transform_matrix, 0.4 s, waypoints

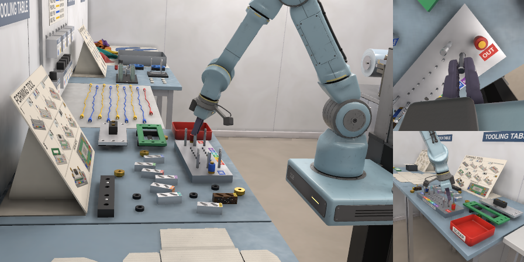R 486 -139 76, 27 -16 -95, -51 -86 0, 8. Base. Camera 748 1255 480, -18 -94 -27, -98 17 7
matrix: 0.818 -0.510 0.268 0.486 -0.483 -0.860 -0.162 -0.139 0.313 0.003 -0.950 0.076; gripper: 0.008
base: 0.000 0.000 0.000

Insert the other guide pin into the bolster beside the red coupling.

matrix: 0.817 -0.509 0.269 0.486 -0.483 -0.861 -0.163 -0.139 0.314 0.004 -0.949 0.063; gripper: 0.000
